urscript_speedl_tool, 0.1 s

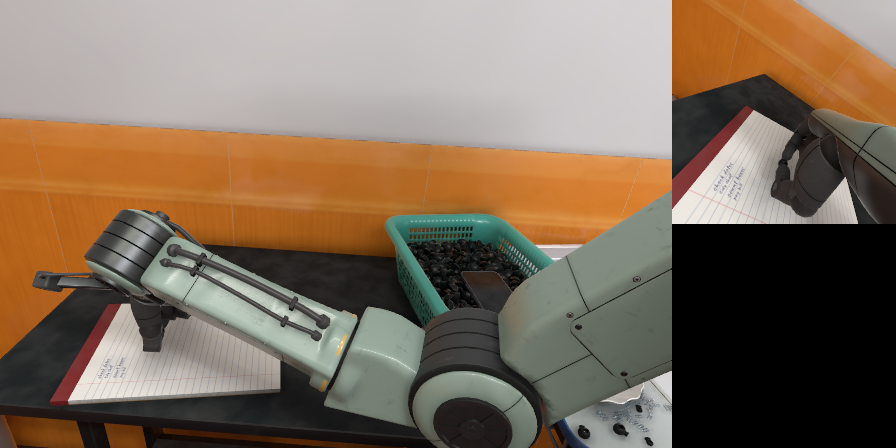R -240 437 504, -11 99 5, -4 -6 100, 2, tips 23 40 128, 25 69 130, 8 54 76, -13 52 68. Camera 470, 2 43 90, 100 -5 0

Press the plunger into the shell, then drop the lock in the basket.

speedl(in_tool([0.008, 0.004, -0.075, 0.00, 0.00, 0.00]), a=5)
rq_move(255)
set_thumb([0.000, 0.000, 0.000])
set_index([0.000, 0.000, 0.000])
set_middle([0.000, 0.000, 0.000])
set_ring([0.000, 0.000, 0.000])
